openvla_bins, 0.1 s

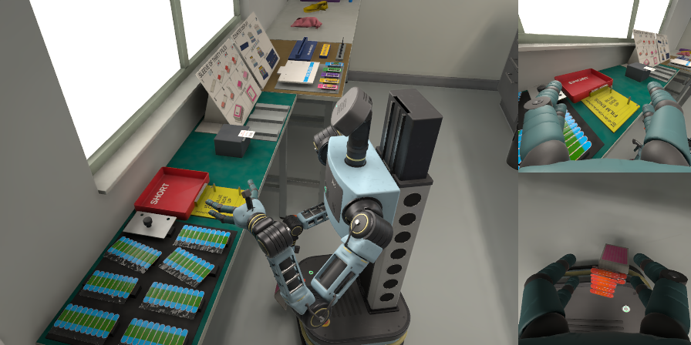R 94 403 1689, -18 87 47, 2 -47 88, 78, tips 19 -47 131, 19 47 131, -19 47 131, -19 -47 131. L -75 72 1115, -51 -40 76, 85 -40 36, 112, tips 19 66 131, 19 -66 131, -19 -66 131, -19 66 131. Base. Camera 1675, -3 -80 -60

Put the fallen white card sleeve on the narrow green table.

125 126 132 137 137 133 176 128 128 128 128 128 128 128 128 128 128 128 128 128 128 128 128 128 128 255 128 128 128 128 128 128 128 128 128 128 128 128 128 128 128
